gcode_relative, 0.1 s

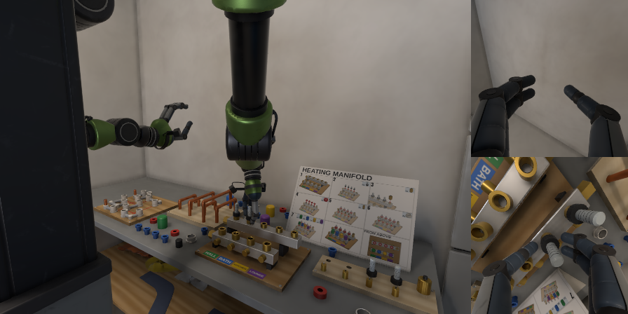R 546 52 115, 14 15 -98, 66 73 20, 35, tips 0 -27 146, 12 26 147, -12 25 146. L 394 222 479, 88 0 47, 47 0 -88, 44, tips 0 31 145, 12 -30 147, -12 -30 147. Base. Camera -195 -395 481, 81 56 -17, 57 -82 0

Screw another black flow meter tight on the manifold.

T1 G91 G1 X0.7 Y-0.3 Z0.2 A0.0 B-0.1 C12.1 S34.6
T2 G91 G1 X0.0 Y0.0 Z0.0 A0.0 B0.0 C0.0 S44.5
